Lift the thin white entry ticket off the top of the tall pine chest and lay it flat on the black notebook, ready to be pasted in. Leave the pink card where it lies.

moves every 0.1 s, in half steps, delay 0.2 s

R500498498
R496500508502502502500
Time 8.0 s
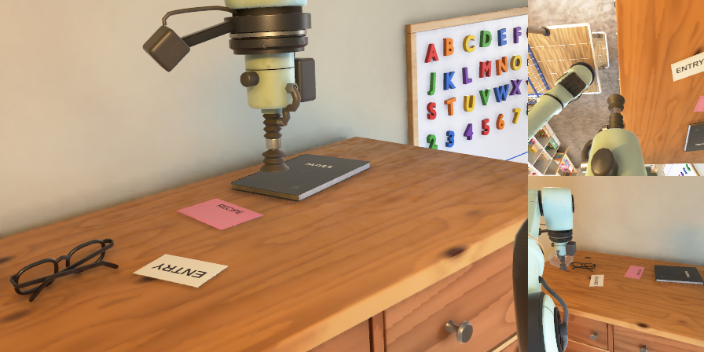C516 R499532373496600496426500568040e580509334

R485504522504508506500
R477508531508512512500
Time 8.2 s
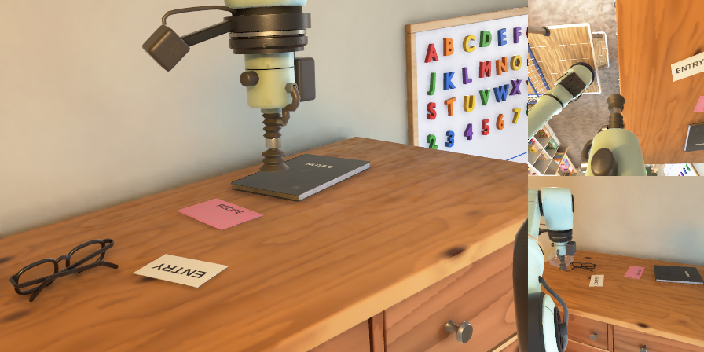C516 R498532375494600497427498569040e580509334

R475508537511512518500
R473510543515514524500
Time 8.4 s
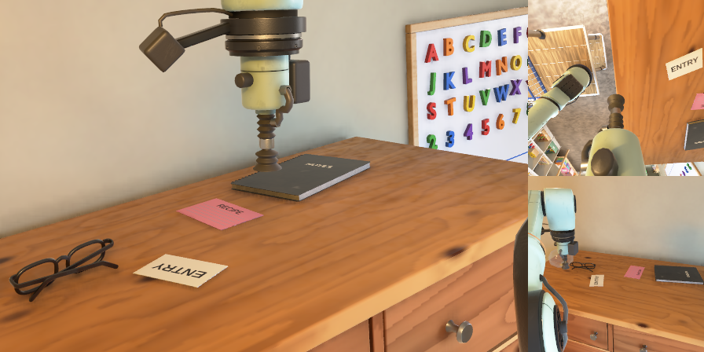C516 R495533379489599500431492572040e579509334

R469512547519516529500
R467514549519516531500
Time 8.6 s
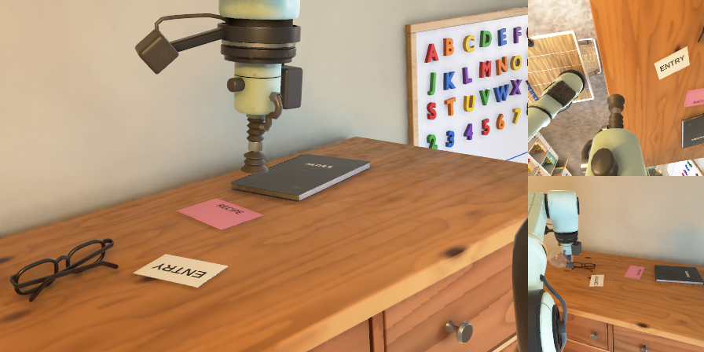C516 R492534383482598505435484574040e579509333

R467514549519516531500
R460520557515518524500
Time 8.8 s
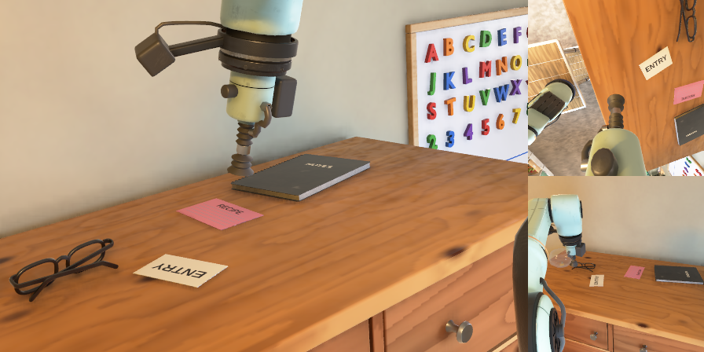C516 R489536388472595513442472576040e579509332

R454528567508522514500
R448538575496524500500
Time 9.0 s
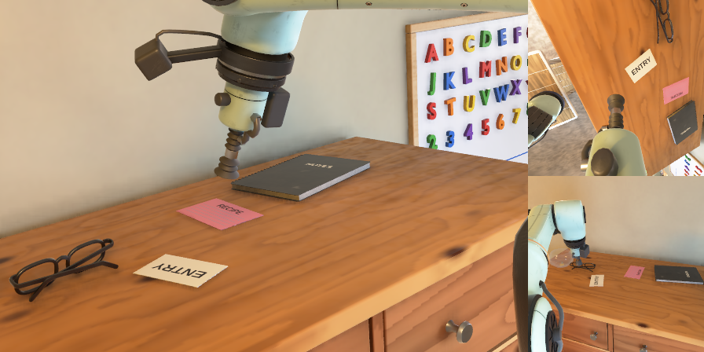C516 R483539397464591522452462579040e578509332

R450544575486526488500
R456550567482524483500
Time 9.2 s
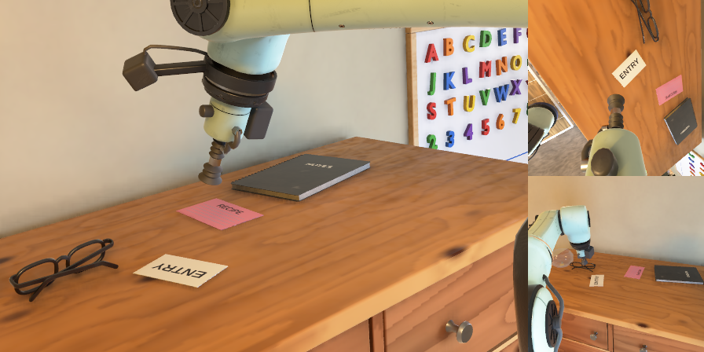C516 R479542403466591523458464583040e570508336

R464552553484520484500
R475548537488518488500
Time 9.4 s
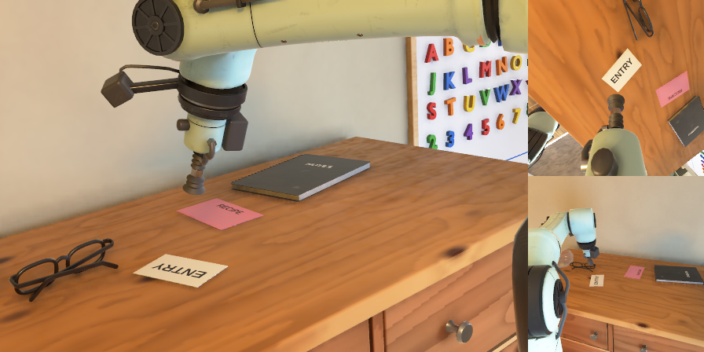C516 R474548411474595519464472589040e559507342

R483542524492514492500
R492526512496508498500
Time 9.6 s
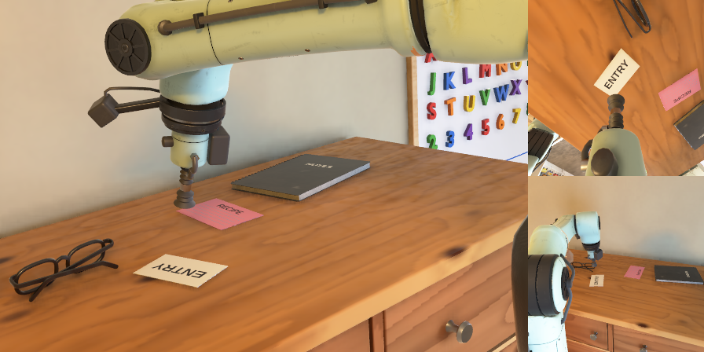C516 R470553416481597516469479593040e552508347

R498510504
R502500498500500500500
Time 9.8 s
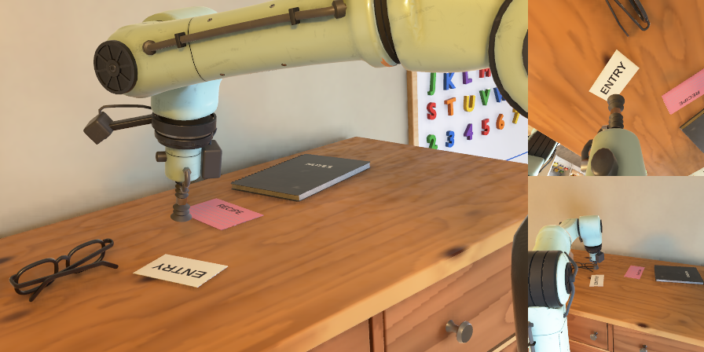C516 R469557417483597514471481594040e549508349

hold
hold
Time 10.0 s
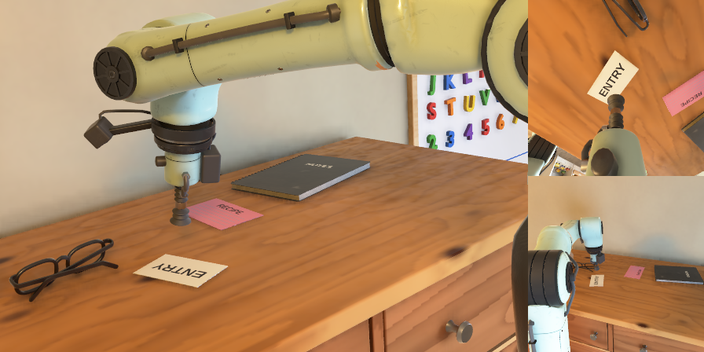C516 R469557417483597514472481594040e549508349

hold
R502496496
R502494496
hold
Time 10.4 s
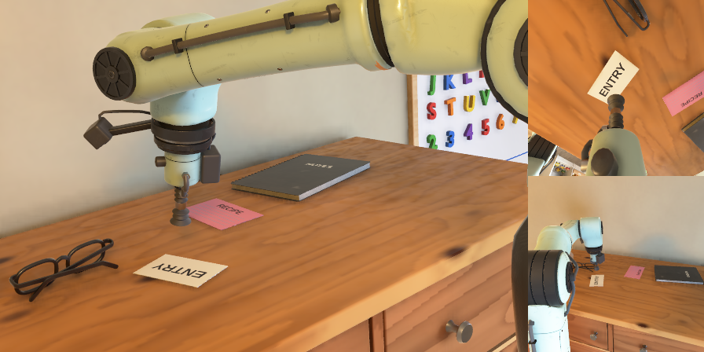C516 R469557417483597514472481594040e549508349

hold
R500502498498500498500
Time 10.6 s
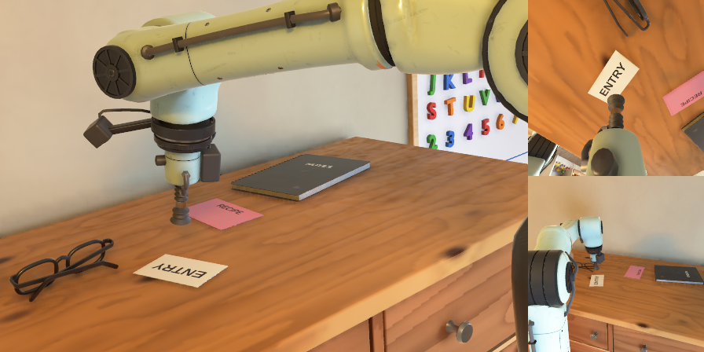C516 R469557417483597514471481594040e549508349

R496520500492500492500
R490542502486500484500
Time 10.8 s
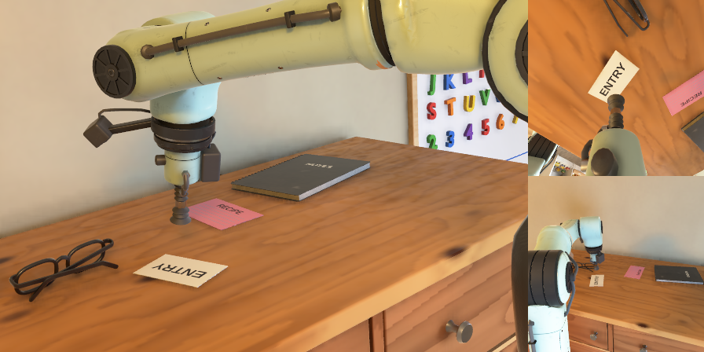C516 R469557417483598514471482594040e549508349

R488556502483500477500
R492558502483500477460
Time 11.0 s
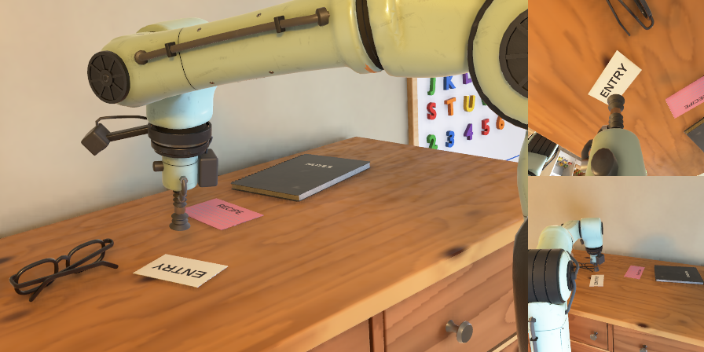C516 R468563418491599507470491595040e545509352

R498546500488500486500
R500530498
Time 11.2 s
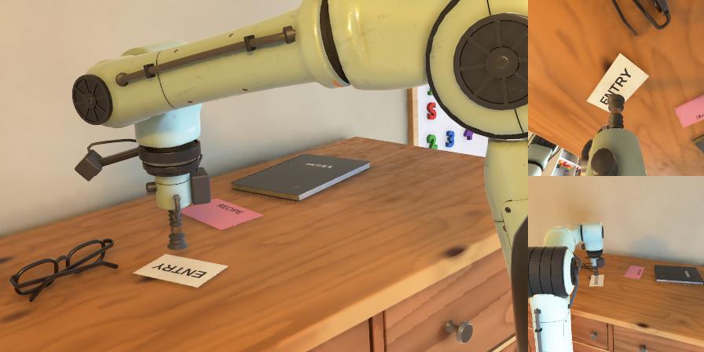C516 R467568418498600502470497595040e539510356

R502516498
R502510498
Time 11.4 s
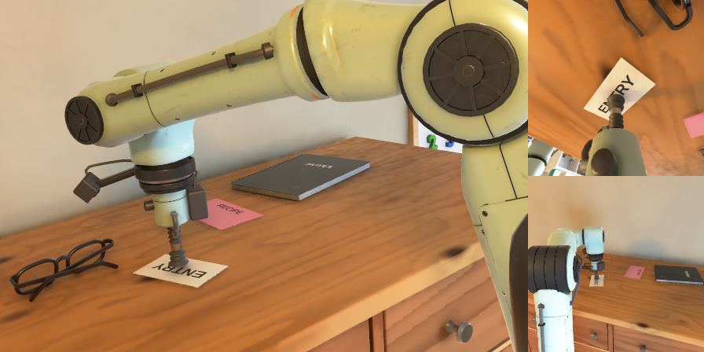C516 R467572418500600500470500595000e537511357

hold
hold
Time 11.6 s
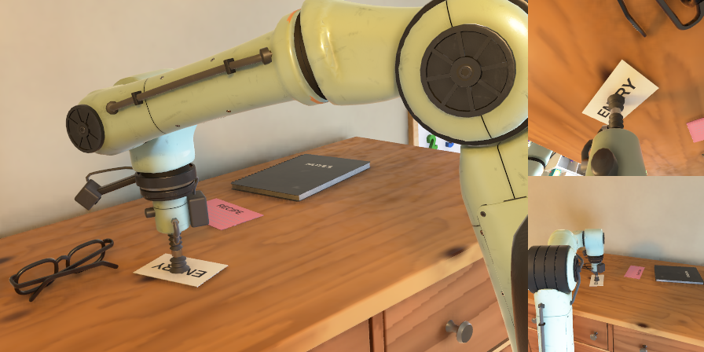C516 R467573418500600500470500595000e537511357

R502488498
R504472502
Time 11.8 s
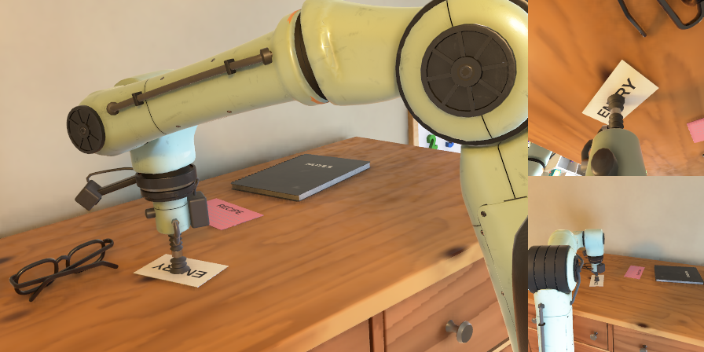C516 R467573418500600500470500595000e537511357

R510452514
R517440531500502500500
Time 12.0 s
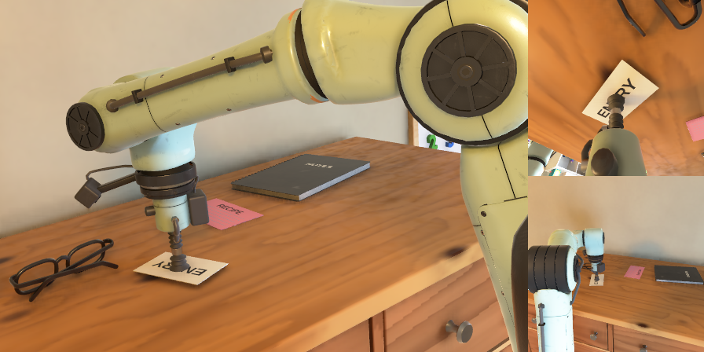C516 R467570418500600500470500595000e537511357

R528442557502504500500
R540452579504504500500
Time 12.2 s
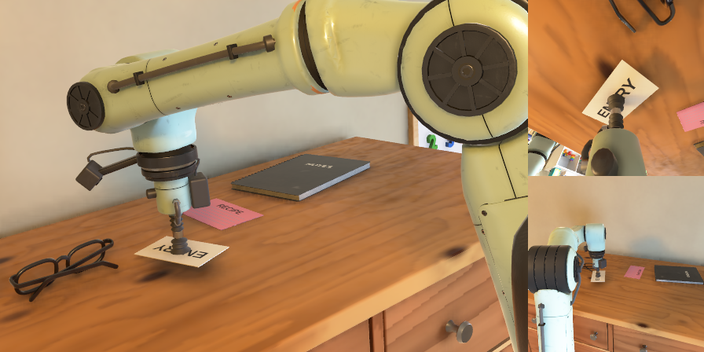C516 R469564422500600500470500595000e538511357

R545466591506506502500
R547478593506506502500
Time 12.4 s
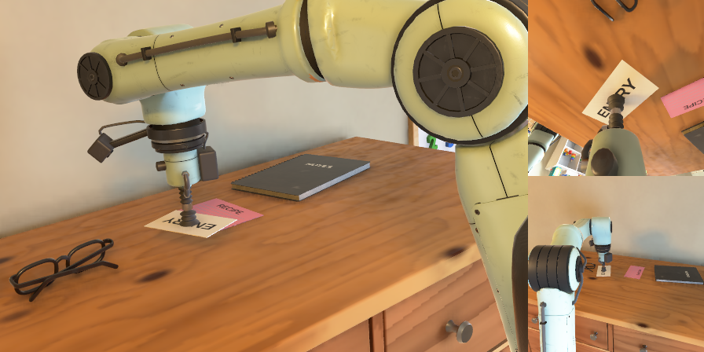C516 R473559431500600502472498596000e536512360

R549488595506506502500
R549492595506508502500
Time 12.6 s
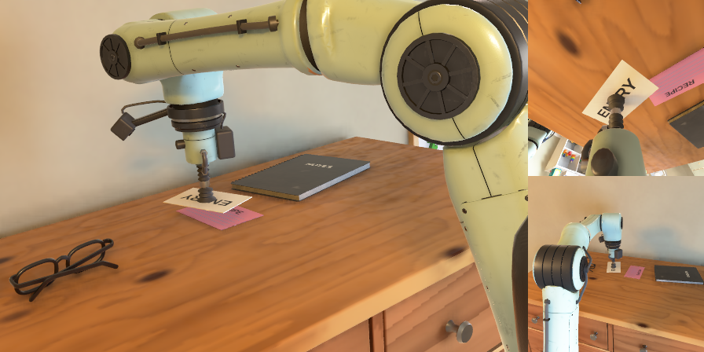C516 R478556441499600504474496597000e535513364

R549496597506508502500
R547500597504506502500
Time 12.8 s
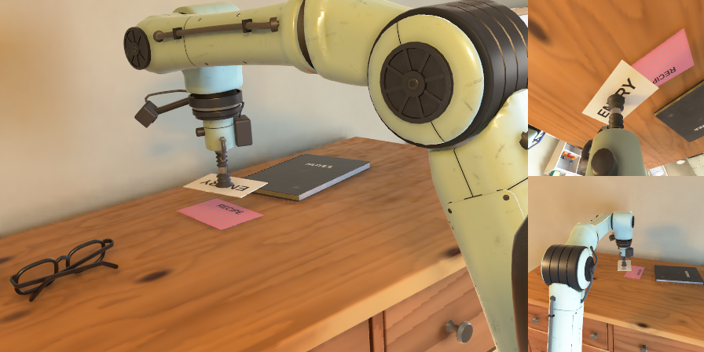C516 R483556452498600506477494597000e534515369

R547502595504506502500
R547504595504506500500
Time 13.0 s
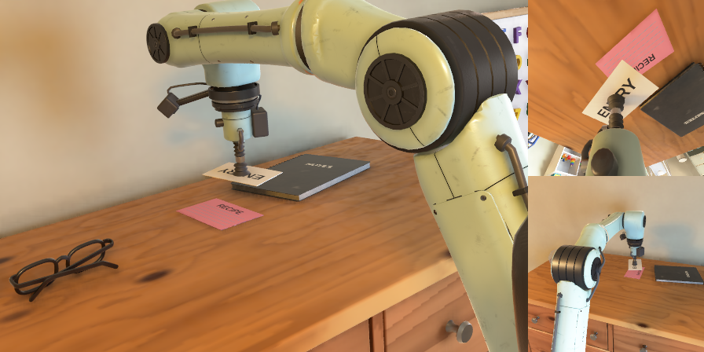C516 R488556463497600507480493598000e532517376

R549506595504506500500
R547510593502506500500
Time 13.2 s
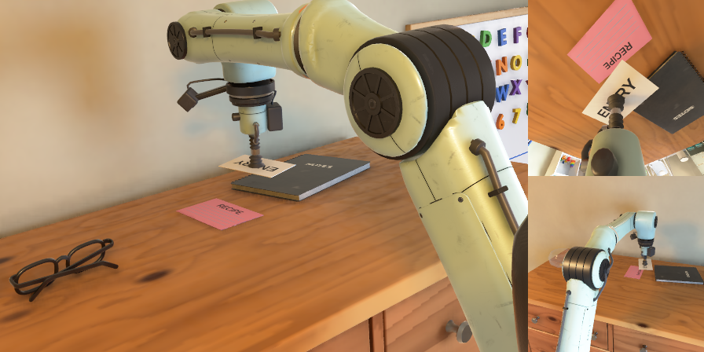C516 R493556474497600508482491598000e530521384

R542514583
R536516571500504502500
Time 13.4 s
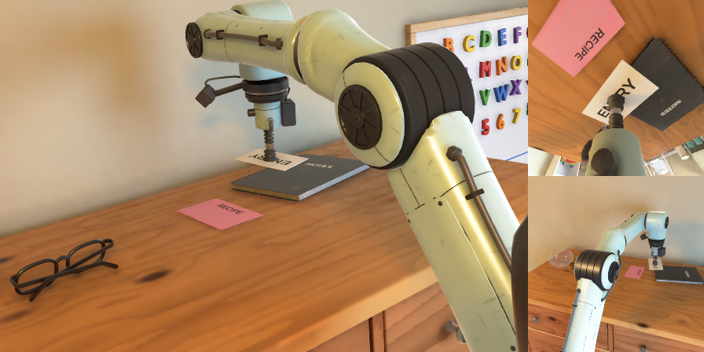C516 R499557484497600509484491598000e529526392

R528514555
R521512539
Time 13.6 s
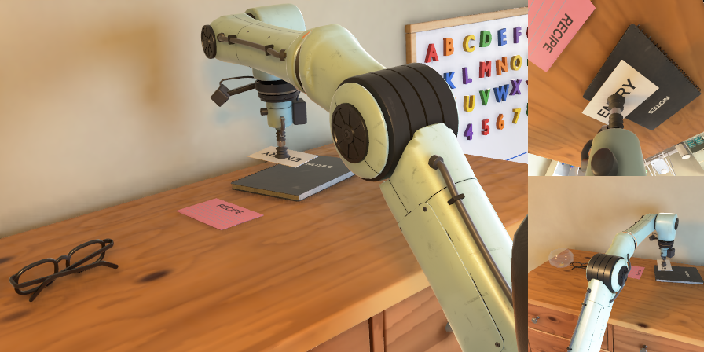C516 R503560493497600509485491599000e528531400

R511506518
hold
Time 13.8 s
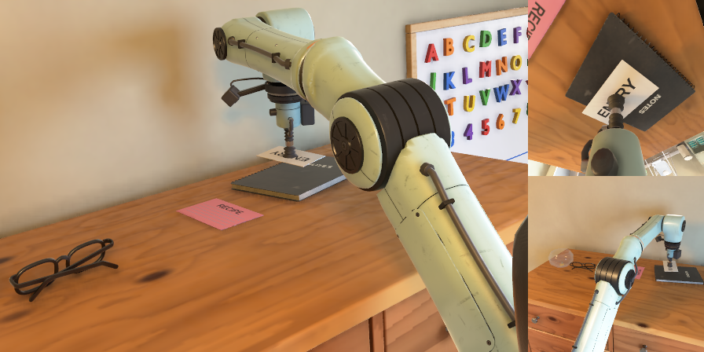C516 R505561498497600509486491599000e528535405

hold
R500498496
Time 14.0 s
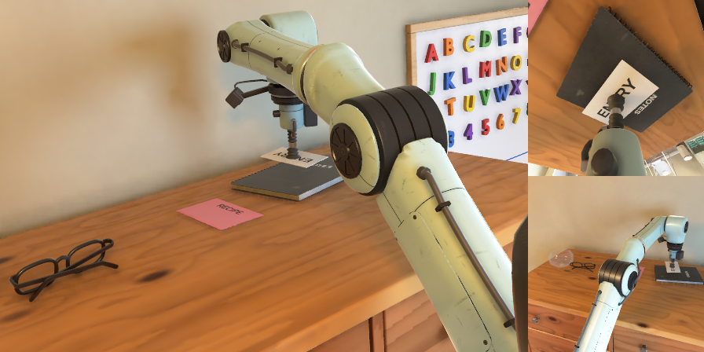C516 R506562498497600509486491599000e529535405

R500502496500500498500
R500516496490500496500
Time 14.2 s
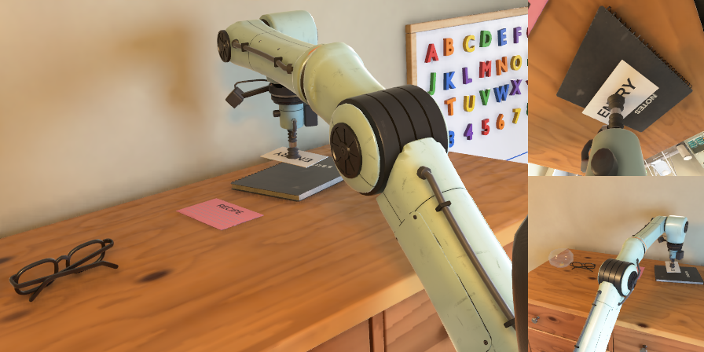C516 R506562498497600509486491599000e529535405

R500532498482500493500
R502534498
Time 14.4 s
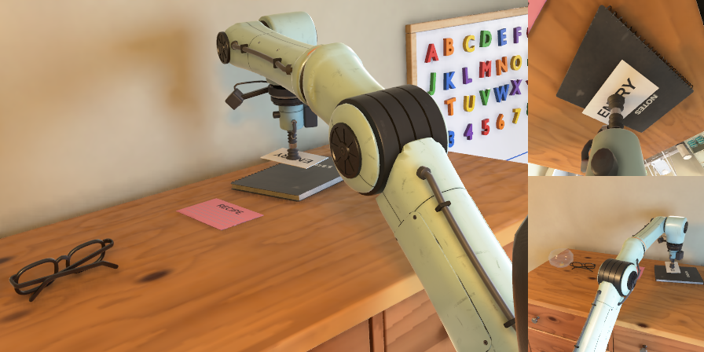C516 R505564498499600504486496599000e528536407

R502526496496500498500
R500516496
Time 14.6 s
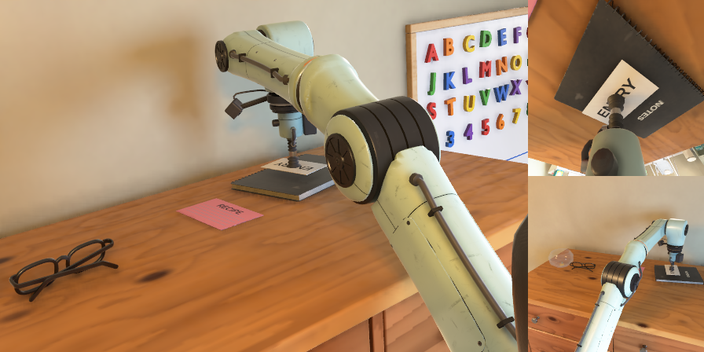C516 R506568499500600501486499599000e527539409

R500510498
hold
